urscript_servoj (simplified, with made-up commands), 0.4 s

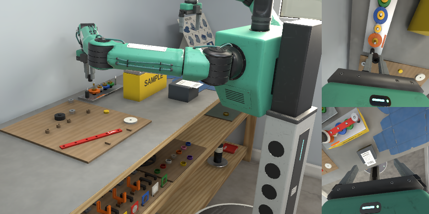R joints 122 34 -92 106 -60 98 -107, 489 -112 1184, 0 0 -100, 0 -100 0, 110. L joints 94 40 -92 71 93 -92 -42, 721 318 978, 0 0 -100, -96 -29 0, 19. Torso joints 593. Base. Camera -630 1278 1496, 63 -68 -38, -72 -69 3
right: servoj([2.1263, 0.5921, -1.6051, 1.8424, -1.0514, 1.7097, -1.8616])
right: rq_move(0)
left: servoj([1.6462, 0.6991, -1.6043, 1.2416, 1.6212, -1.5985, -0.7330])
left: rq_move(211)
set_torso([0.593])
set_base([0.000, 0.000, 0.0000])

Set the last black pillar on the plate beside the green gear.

right: servoj([2.1216, 0.5945, -1.6079, 1.8511, -1.0570, 1.7024, -1.8580])
left: servoj([1.6432, 0.4730, -1.5879, 1.0991, 1.6207, -1.6041, -0.6778])
left: rq_move(255)
set_torso([0.598])
set_base([0.000, 0.000, -0.0001])
